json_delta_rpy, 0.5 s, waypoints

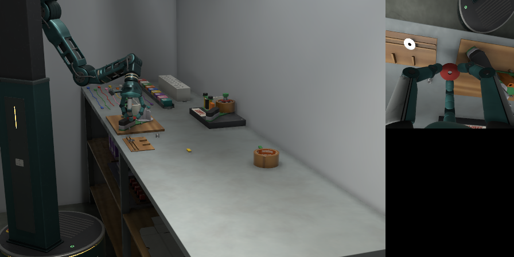R 53 -468 887, 0 -1 -100, 92 39 -1, 35, tips 0 -26 152, 23 13 152, -21 12 152. Base. Camera -2024 -1818 1526, 86 43 -27, 45 -89 0

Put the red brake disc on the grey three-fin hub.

{"arm": {"position": {"x": 194.3, "y": 57.7, "z": 41.4}, "rotation": {"roll": 0.1, "pitch": 0.6, "yaw": 23.7}, "grip": 0.14, "thumb": {"thumb_x": 0.0, "thumb_y": 10.2, "thumb_z": -3.8}, "index": {"index_x": -12.3, "index_y": -7.6, "index_z": -5.5}, "middle": {"middle_x": 11.7, "middle_y": -6.2, "middle_z": -4.8}}, "base": {"forward": 0.1, "left": 0.0, "turn_left": 0.0}}
